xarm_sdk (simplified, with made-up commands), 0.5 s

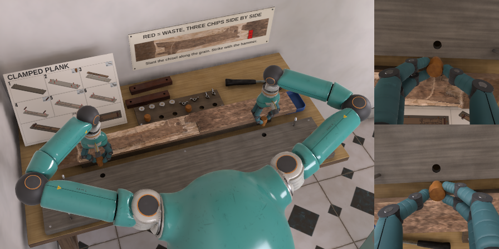R 437 -325 76, 1 0 -100, 0 100 0, 18, tips 0 -19 145, 12 17 147, -12 16 146. L 434 334 78, 0 1 -100, 1 100 1, 17, tips 0 17 145, 12 -18 146, -12 -17 146. Base. Camera -539 304 1376, 61 -19 -77, -30 -95 0
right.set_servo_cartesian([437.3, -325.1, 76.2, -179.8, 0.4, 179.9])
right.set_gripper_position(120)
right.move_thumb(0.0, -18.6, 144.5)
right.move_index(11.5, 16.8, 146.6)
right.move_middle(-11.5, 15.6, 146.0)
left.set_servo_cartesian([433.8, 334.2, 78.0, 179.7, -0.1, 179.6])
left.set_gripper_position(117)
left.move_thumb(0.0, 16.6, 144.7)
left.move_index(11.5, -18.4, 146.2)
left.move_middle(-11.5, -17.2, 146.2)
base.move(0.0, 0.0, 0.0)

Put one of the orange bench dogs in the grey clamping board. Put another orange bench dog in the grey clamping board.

right.set_servo_cartesian([431.0, -325.4, 67.0, -179.8, 0.2, 179.9])
right.set_gripper_position(15)
right.move_thumb(0.0, 0.9, 136.2)
right.move_index(11.5, -1.3, 139.5)
right.move_middle(-11.5, 0.6, 139.9)
left.set_servo_cartesian([426.5, 334.1, 66.0, 179.6, -0.3, 179.7])
left.set_gripper_position(16)
left.move_thumb(0.0, -10.2, 130.8)
left.move_index(11.5, 4.4, 136.3)
left.move_middle(-11.5, 5.5, 136.2)
base.move(0.1, 0.0, 0.0)
